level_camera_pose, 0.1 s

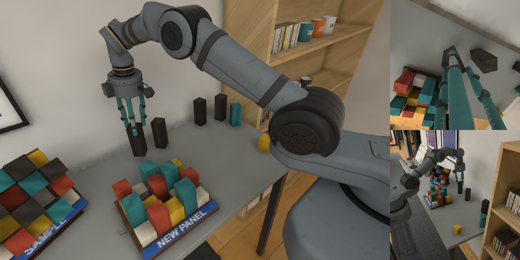R -237 395 604, -8 100 6, -22 -8 97, 52. Base. Camera 557, -3 57 82, 100 5 0
R441599401492600506478492597052 B500500500

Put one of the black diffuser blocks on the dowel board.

R443588397492600506483492598032
